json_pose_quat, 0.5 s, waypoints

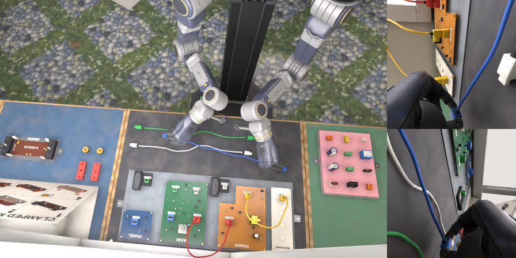R 401 -270 35, -10 -74 -67, 99 -13 0, 7, tips 15 29 124, 16 58 126, 7 44 65, -10 41 58, -21 40 53. L 483 135 34, 15 72 -67, -98 20 0, 7, tips 15 -30 124, 16 -60 125, 6 -44 66, -10 -40 59, -21 -40 53. Base. Camera 798 -128 1092, -38 -5 -92, -9 100 -1
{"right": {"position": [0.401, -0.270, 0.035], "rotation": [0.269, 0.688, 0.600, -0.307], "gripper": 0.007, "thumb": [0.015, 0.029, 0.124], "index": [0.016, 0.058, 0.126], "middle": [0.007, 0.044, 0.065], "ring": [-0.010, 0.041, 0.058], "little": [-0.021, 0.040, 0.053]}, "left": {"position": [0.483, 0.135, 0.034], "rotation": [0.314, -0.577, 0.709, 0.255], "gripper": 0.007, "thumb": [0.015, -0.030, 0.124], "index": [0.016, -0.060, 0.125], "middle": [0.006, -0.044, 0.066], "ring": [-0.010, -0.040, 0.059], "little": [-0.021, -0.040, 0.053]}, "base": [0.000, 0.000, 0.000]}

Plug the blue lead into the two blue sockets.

{"right": {"position": [0.401, -0.270, 0.048], "gripper": 0.000, "thumb": [0.017, 0.046, 0.119], "index": [0.019, 0.041, 0.120], "middle": [0.007, 0.045, 0.063], "ring": [-0.010, 0.043, 0.056], "little": [-0.022, 0.042, 0.051]}, "left": {"position": [0.481, 0.135, 0.043], "rotation": [0.316, -0.578, 0.709, 0.253], "gripper": 0.000, "thumb": [0.016, -0.038, 0.122], "index": [0.017, -0.053, 0.123], "middle": [0.006, -0.044, 0.064], "ring": [-0.010, -0.041, 0.057]}, "base": [0.000, -0.001, 0.000]}
